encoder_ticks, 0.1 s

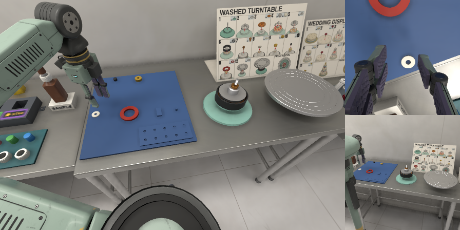R joints -74 103 76 102 74 100 -97, 674 173 98, 0 -1 -100, -92 40 0, 42. Torso joints 561. Base. Head -10 50. Camera 232 -13 486, 63 -11 -77, -17 -99 0
1206,3220,2914,3205,2887,3191,940,42,561,0,0,2048,1935,2618

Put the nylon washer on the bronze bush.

1179,3230,2955,3182,2894,3157,1000,42,561,0,0,2048,1936,2617
